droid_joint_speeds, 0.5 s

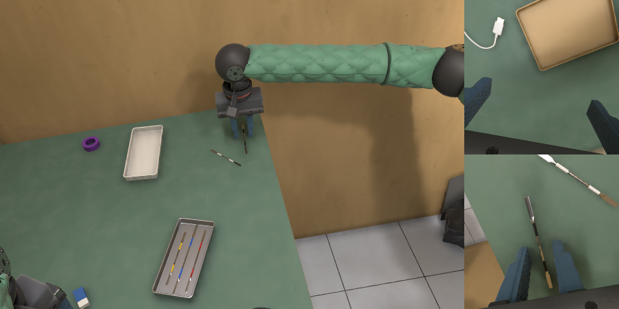R joints 79 48 -71 78 80 -98 89, 916 -416 20, 0 0 -100, 87 50 0, 26. L joints 103 44 -89 86 99 -101 43, 870 280 216, 0 0 -100, 0 100 0, 110. Torso joints 484. Camera 462 375 826, 38 -61 -69, -89 -44 -11

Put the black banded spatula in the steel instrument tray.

[-0.02, 0.00, 0.00, 0.00, -0.01, 0.01, 0.00, 1.00, 0.00, 0.00, 0.00, 0.00, 0.00, 0.00, 0.00, 0.00, 0.000]
